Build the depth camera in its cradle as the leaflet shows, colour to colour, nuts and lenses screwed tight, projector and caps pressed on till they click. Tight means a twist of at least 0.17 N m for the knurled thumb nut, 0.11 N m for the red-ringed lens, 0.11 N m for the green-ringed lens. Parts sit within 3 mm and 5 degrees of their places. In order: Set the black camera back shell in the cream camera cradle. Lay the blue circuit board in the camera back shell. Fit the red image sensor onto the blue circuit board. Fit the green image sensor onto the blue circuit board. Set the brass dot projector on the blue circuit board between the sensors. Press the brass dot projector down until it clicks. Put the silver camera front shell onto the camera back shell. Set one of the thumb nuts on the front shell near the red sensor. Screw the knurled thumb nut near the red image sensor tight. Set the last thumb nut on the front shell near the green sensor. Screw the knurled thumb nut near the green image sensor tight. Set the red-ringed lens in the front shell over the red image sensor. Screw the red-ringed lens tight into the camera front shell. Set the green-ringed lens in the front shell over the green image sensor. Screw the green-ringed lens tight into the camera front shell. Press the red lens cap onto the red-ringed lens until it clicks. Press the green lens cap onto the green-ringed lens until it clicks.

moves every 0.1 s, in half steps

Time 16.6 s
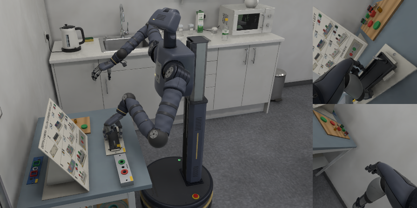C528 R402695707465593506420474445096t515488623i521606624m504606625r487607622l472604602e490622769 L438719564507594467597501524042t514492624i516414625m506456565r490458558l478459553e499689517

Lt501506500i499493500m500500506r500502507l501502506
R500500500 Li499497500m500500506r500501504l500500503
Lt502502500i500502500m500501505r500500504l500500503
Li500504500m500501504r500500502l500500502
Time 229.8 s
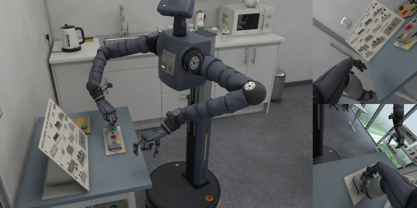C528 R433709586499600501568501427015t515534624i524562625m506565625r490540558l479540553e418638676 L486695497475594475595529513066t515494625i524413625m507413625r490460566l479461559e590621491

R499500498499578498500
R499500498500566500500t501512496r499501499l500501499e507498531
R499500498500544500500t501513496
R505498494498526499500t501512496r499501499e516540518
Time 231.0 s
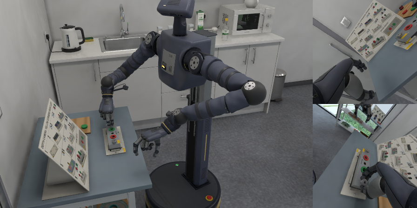C528 R434709586500600500500500400014t514534624i524561625m507565625r490543556l478541551e444678686 L486694497475593475595529513066t515494625i524413625m507413625r490460566l479461559e590621491

R501500498500528500500e593584455
R501500498500542500500e633598429
R502502501502540499500e617574431
hold
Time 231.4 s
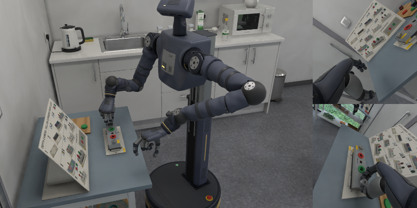C528 R434709585500600499474499403014t514534623i524562625m507566625r490543556l478541551e467695675 L486695497475594475595529513066t515494625i524413625m507413625r490460566l479461559e590621491

hold
R498500501500500500500t503515495m499492497
Rt503517494i498492498m499491497
Rt502516495
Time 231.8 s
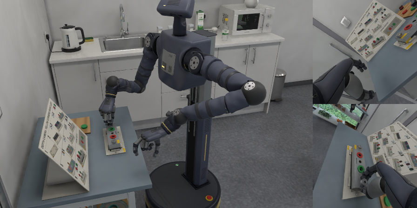C528 R434709585500600500472500404014t515534623i525562625m506566625r490543556l478541551e468695674 L486695497475594475595529513066t515494625i524413625m507413625r490460566l479461559e590621491

Rt501508498i499496499m500496499e508504493
R500502500500498500500t499500500i500500499m501500500e513506488
R500502500500496500500t500499500i500502500m500502500e512508486
R500502500502494499500t500498500i500503500m500503500e511506486
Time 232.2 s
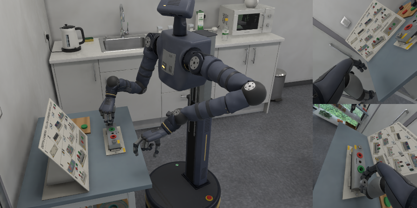C528 R434709585500600500473499404018t515532624i525563625m507566625r490543556l478541551e470697672 L486695497475594475595529513066t515494625i524413625m507413625r490460566l479461559e590621491

R498500501502482499500t500498500i500503500m500504500e494498493
R498500501500462500500m500502500
R499500502500436500500t499499499m500499500
R498502501500412500500t499499499
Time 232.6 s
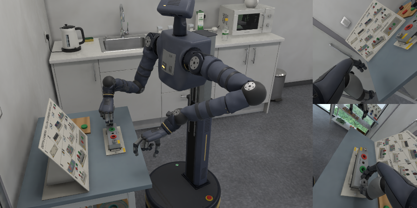C528 R434709586499600500501500400022t515530624i525566625m507569625r490543556l478541551e465694672 L486695497475594475595529513066t515494625i524413625m507413625r490460566l479461559e590621491

R498500501499400498500t500498500i500502500r500499501l500499501
R498500501499396498500
R498498499499396498500t500498501r500498502l500500502
R499498498499396498500t500498500r500497503l501498503e418438456
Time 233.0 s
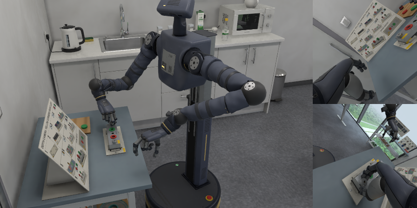C528 R433709586499600500569500427025t515528624i525568625m507568625r490542557l478541552e448685666 L486695497475594475595529513066t515494625i524413625m507413625r490460566l479461559e590621491

R501498498500396500500t500498500i499500500r500499506l501499505e406418459
R498500499502398499500r500499504l500499503e408404457
R498500499502398499500r500499503l500500502e421400445
R499498498499398498500r500500502l500500502e438400433
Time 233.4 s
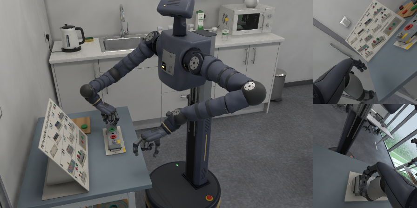C528 R433709585499600500600501496026t515526624i524568625m507568625r490540562l478539556e429666657 L485695497475594475595529513066t515494625i524413625m507413625r490460566l479461559e590621491

R499498498499398498500r500500502e453402428
R499500498500398500500r500500502e467402424
R501500498500396500500r500500502l501500502e479404425
R501500498500398500500e490404424
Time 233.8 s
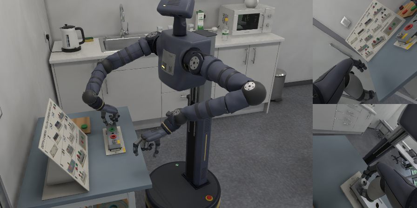C528 R433709584500600499575501566027t515526624i524568625m507568625r490540565l478539558e422645641 L486695497475594475595529513066t515494625i524413625m507413625r490460566l479461559e590621491

R500500500502410499500e499424435
R501500502502428499500
R501500502502454499500
hold
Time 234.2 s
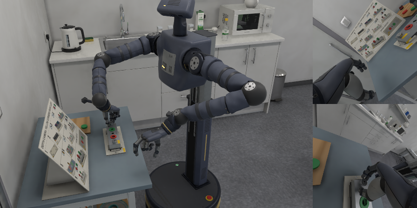C528 R433709584500600500531500595027t515526624i524568625m507568625r490540566l479539560e422635632 L486695496475594475595529513066t515494625i524413625m507413625r490460566l479461559e590621491

R500500500500496500500
hold
hold
hold
R500500500500502500500t500504500i500496500m500495500
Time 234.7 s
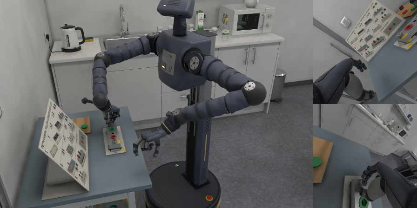C528 R433709584500600500529500596027t515526624i524568625m507568625r490540566l479539560e422635631 L486695497475594475595529513066t515494625i524413625m507413625r490460566l479461559e590621491

hold
R500500500500504500500i500496500m500495500
R500500500498506501500t500503500i500496500m500501499
R500502500498510501500i500495500m500501499
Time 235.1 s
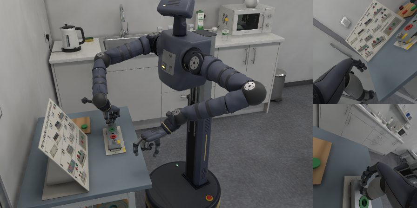C528 R433709585500600500531500595019t515530624i524564625m507565626r490540566l479539560e422635632 L486695497475594475595529513066t515494625i524413625m507413625r490460566l479461559e590621491

R500502500500516500500t500503501i500501500
R498500501500534500500t500503500
R498500501500556500500t501503499i499496499m500498500
R499500502500578500500t501509497i499491498m499494498r500501498l500500498
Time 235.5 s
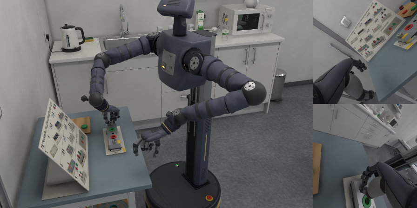C528 R433709585500600500554500584018t514532624i524564626m507567625r490540566l479539560e421637635 L486695496475594475595529513066t515494625i524413625m507413625r490460566l479461559e590621491

R499500502500592500500t502511496i499489497m499493497r500500497
R499500502500598500500i498491498l501500497
R501500502500600500500t502512496m500494498r500500497
R501500502498600501500t503513496i498490497m500494498r500500497l501501497
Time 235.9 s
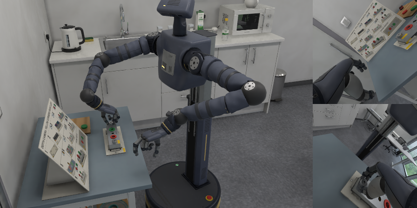C528 R433709585499600501593500537015t514533624i524562626m506565624r490540563l479539557e418640648 L486695497475594475595529513066t515494625i524413625m507413625r490460566l479461559e590621491

R501500502498600501500t502511497i499491497m500495499r500500497
R501500502498600499500r500500497l500500498
R501500502498598499500t502514495i498491497m500494498r500500497l500500498e499490594
R501500502500598500500t503516495i497490497l500500498
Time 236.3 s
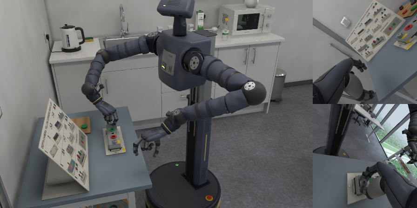C528 R433709585500600500590500456015t514533624i525561625m506564625r491540559l479540554e417640668 L486695497475594475595529513066t515494625i524413625m507413625r490460566l479461559e590621491

R501500502500598500500t503518494i497489497m500493498r500501498l500501498
R501500502498588501500m500493497
R501500502498578501500t503515495i498489496m500493498l500501499
R502500499500566500500t503517494i498488496m500492497r499501499l500501499e507498531
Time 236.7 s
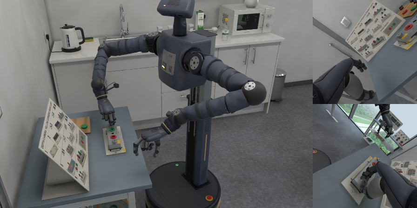C528 R433709586500600500544500410014t514534624i524562626m506564625r491541557l479541552e418636681 L486695497475594475595529513066t515494625i524413625m507413625r490460566l479461559e590621491

R500500500500544500500
R505500496500526500500t503514496i498491497m500495498r499501499e516544520
R505500496500518500500t503511496i498492497r500502499e535588525
R503498497498518501500t503514495i498492497e553618524
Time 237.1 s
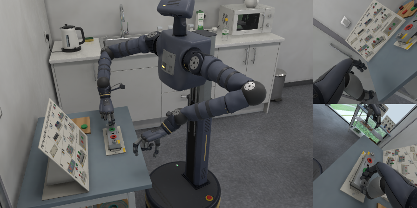C528 R434709585500600500521500402015t514532624i524560625m506563625r490542556l478542551e422645686 L485695497475594475595529513066t515494625i524413625m507413625r490460566l479461559e590621491

R499498498500520500500t504518494i498492497m500495498e567628515
R500498500500520500500t504520494i498491497m500494498e574620503
R500500500500518500500e573604493
R502500499501518502500i498490497e570590483
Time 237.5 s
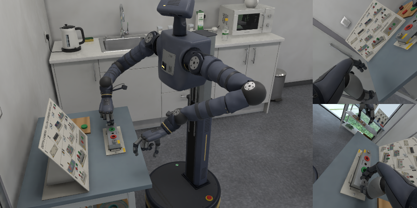C528 R434709585500600499507499400014t514533624i524561625m506564625r490543556l478542551e437670688 L486695497475594475595529513066t515494625i524413625m507413625r490460566l479461559e590621491

R502500499501518502500e568578477
R500500500500520500500e567568473
R501500498500528500500e592582453
R501500498500542500500t503517494i497488496m500493497e632596425
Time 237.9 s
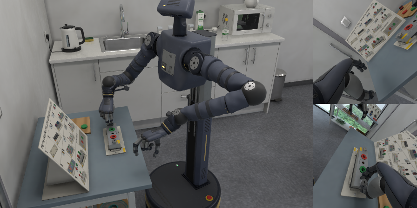C528 R434709585500600499490499401014t515533624i525561626m506564625r490543556l478542551e453687682 L486695497475594475595529513066t515494625i524413625m507413625r490460566l479461559e590621491

R502500499502538499500t502516494i497489496m500494497e615572432
R502502499502520501500t502518493m500493497
hold
R500500500t503512496i498492497m500496498
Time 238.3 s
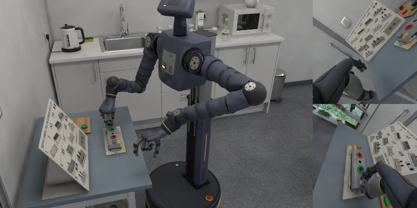C528 R434709585500600500472500404014t514533624i524561625m506564625r490543556l478542551e468696674 L486695496475594475595529513066t515494625i524413625m507413625r490460566l479461559e590621491

Rm500496499
R500500500t501506499i499496499m500498500e505504494
R500500500500498500500t499500500i500499500m500499500e511506488
Rt499499500i500501500m500501500e513506488
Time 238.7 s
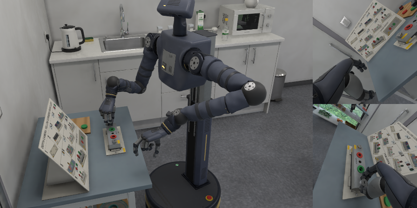C528 R434709585499600500473500404016t514532624i524562626m506564625r490543556l478542551e469696673 L486695497475594475595529513066t515494625i524413625m507413625r490460566l479461559e590621491

R501500502502496499500t500498500i500502500m500503500e511504488
R501500502500482500500t500497500i500504500m500504500e494498493
R500500500500460500500t500496500m500504500
R498500501500436500500
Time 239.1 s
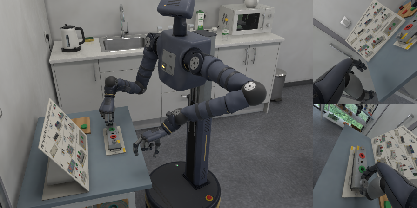C528 R434709586499600500487500401023t514529624i524566626m506568625r490543556l478542551e468696672 L486695497475594475595529513066t515494625i524413625m507413625r490460566l479461559e590621491

R496500501499414498500i500503500m500500499r500498504l500500502
R496500501499400498500t501498500i499502500m500499500r500499504l500499503
R496500499500396500500r500498507l501497504
R498500499500396500500l501498505
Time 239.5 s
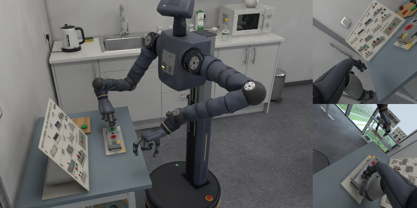C528 R433709586499600500554501416027t515526624i524568626m506568625r490541560l478540554e452688669 L485695497475594475595529513066t515494625i524413625m507413625r490460566l479461559e590621491

R499498498499396498500r500500503l500500503e425444452
R499498498499396498500r500500502l500500503e413424455
R498498499500398500500r500500502e410406456
R498500499502398499500e421400446
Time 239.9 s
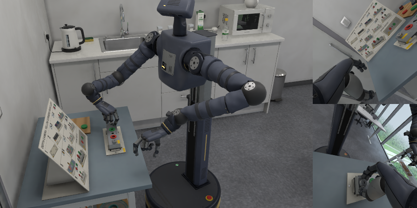C528 R433709585499600499597500477027t515526624i523568626m506568625r490541564l479539558e434673659 L486695497475594475595529513066t515494625i524413625m507413625r490460566l479461559e590621491

R498500499502398499500r500500502l500500501e437400436
R499498498500398500500e451402429
R499498498500398500500e465404427
R499500498500398500500e477406423
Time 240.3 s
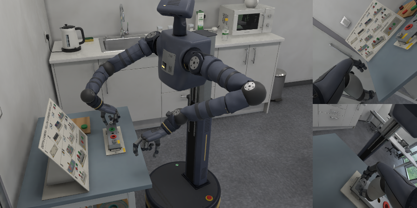C528 R433709585499600500586501551027t515526624i523568626m506568625r490541566l478539559e423652645 L486695496475594475595529513066t515494625i524413625m507413625r490460566l479461559e590621491

R501500498502398499500e488408426
R502500499502410499500e499432440
R502500499502428499500r500499500e503450461
R501500502499454498500
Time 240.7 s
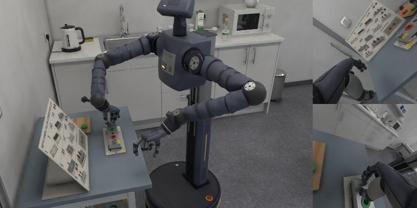C528 R433709584500600500537500593027t515526624i523568626m506568625r490541566l478539559e422636632 L486695496475594475595529513066t515494625i524413625m507413625r490460566l479461559e590621491

Re500484492
R501502502500496500500
hold
Ri500498499
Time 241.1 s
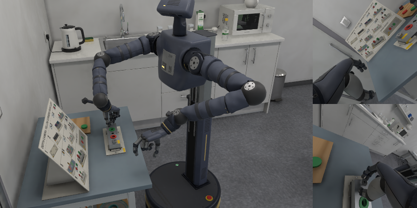C528 R433709585500600500529500596027t515526624i523568626m506568625r490540566l478539559e422634631 L485695497475594475595529513066t515494625i524413625m507413625r490460566l479461559e590621491

R500498500500502500500t500504500i500493499m500495500
Ri500494500
R498500501500504500500t500504500i500501500m500495500
R499500498500504500500t500504500m500501500
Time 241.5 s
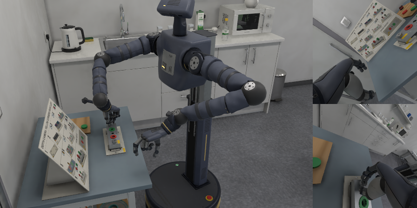C528 R433709585500600500530500595020t515529624i524565626m506565626r490540566l478539559e422634631 L486695497475594475595529513066t515494625i524413625m507413625r490460566l479461559e590621491

R499500498500508500500m500501500
R500500500500512500500t500503500
R498500501500526500500t500504500
R499500502500548500500t500499500m500499499
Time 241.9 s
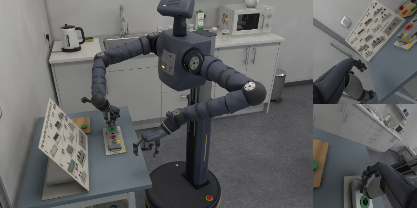C528 R433709584500600500537500593020t515532624i524567625m506566626r490540566l478539559e422635632 L486695496475594475595529513066t515494625i524413625m507413625r490460566l479461559e590621491

R499502502500570500500t501505498i500497499m500496498r500500499
R499502504500588500500t502510497i499495499m500494498r500500497l501500497
R499500504500596500500t502513496i499494499m500493498
R499500504500600500500t502514496i499494499m499492498r500500497
